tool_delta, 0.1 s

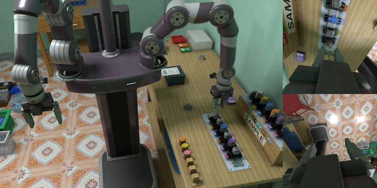R -386 660 626, 0 100 0, -99 0 -16, 94. L 365 855 894, -1 100 0, -99 -1 -17, 33. Base. Camera 985, -2 65 76, 100 3 0

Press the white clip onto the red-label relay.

R500500500 L494494512501499500467 B500500500
